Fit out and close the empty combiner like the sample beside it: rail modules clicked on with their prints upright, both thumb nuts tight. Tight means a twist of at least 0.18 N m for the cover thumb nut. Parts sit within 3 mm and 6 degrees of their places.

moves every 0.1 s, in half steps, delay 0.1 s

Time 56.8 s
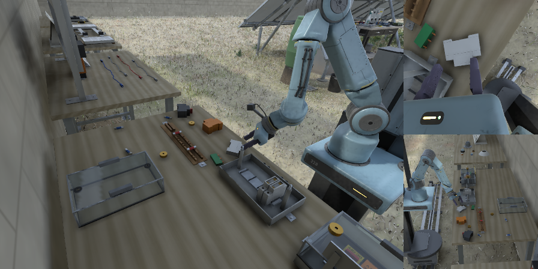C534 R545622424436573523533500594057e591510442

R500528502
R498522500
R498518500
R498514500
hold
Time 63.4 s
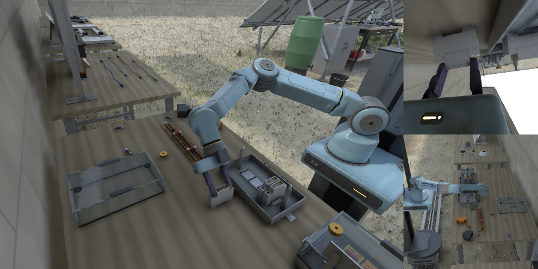C534 R523618358539568438585499552046e557565449

hold
hold
hold
R500500502504500503500
R502500502513500508500
R504502501526500516500
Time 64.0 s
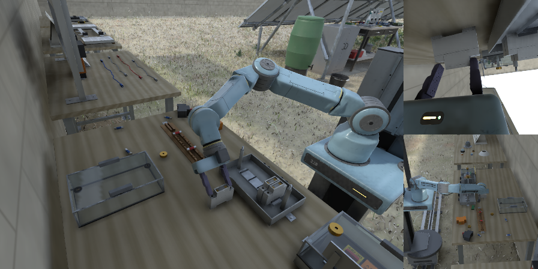C534 R523618359537571441585499552054e558562448

R504504499539500524500
R502502498546500529500
R500502498550500530500
R500502500550500530500
R500502498546500529500
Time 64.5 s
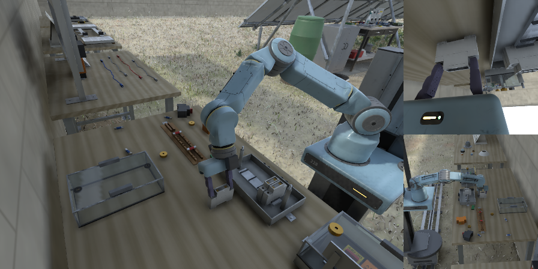C534 R523619358516596476586499552054e563541431

R498502500541498526500e523456429
R498500498532498519483
R498500500521500511500
R500500500509500505500
hold
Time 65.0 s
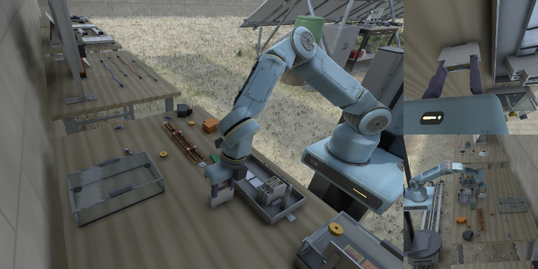C534 R523619358500600500585500552045e568534418

hold
hold
R500500498500500500490
hold
hold
